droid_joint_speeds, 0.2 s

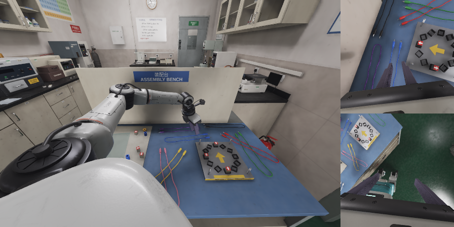R joints 149 32 -99 85 -40 115 -119, 335 -163 525, 0 0 -100, 0 -100 0, 128. L joints 88 62 -101 77 -90 56 5, 590 435 88, 35 -6 -94, -18 -98 0, 33. Torso joints 404. Base. Head 54 32. Camera 123 72 575, 50 68 -53, 81 -59 0

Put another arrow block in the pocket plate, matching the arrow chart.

[0.01, 0.00, 0.00, 0.00, 0.00, 0.00, 0.01, 0.00, 0.05, 0.81, -0.06, 0.87, -0.44, 0.05, 0.81, 0.74, 0.000, 0.000, 0.000, 0.00, 0.00, 0.00]
